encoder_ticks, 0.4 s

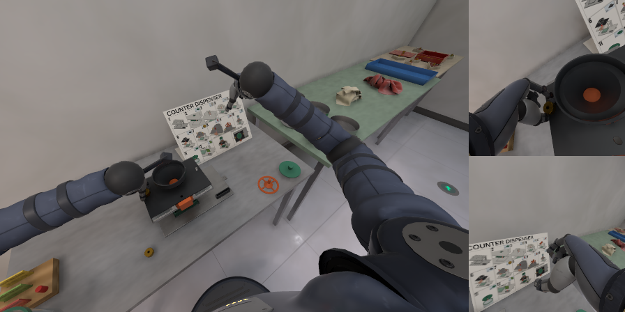R joints 63 39 -43 114 25 -95 82, 626 -205 380, 46 21 -87, 79 -54 29, 43, tips 15 7 124, 15 87 125, 6 44 74, -10 40 66, -22 39 59. L joints 71 39 -84 119 38 -101 100, 502 151 175, -1 1 -100, -90 -43 0, 5, tips -1 -33 124, 31 -60 126, 6 -45 70, -10 -42 62, -22 -40 56. Torso joints 690. Base. Head -21 47. Camera 125 -29 661, 64 -24 -73, -35 -94 0
2764,2494,1558,3340,2332,970,2977,43,15,7,124,15,87,125,6,44,74,-10,40,66,-22,39,59,2855,2494,1096,3404,2482,902,3184,5,-1,-33,124,31,-60,126,6,-45,70,-10,-42,62,-22,-40,56,690,0,0,2048,1812,2581

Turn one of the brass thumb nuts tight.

2764,2494,1558,3339,2332,970,2977,43,15,7,124,14,87,125,6,44,73,-10,40,66,-21,39,59,2855,2495,1095,3404,2483,903,3183,18,14,-23,124,16,-70,125,6,-45,69,-10,-42,62,-21,-40,55,690,0,0,2048,1812,2581
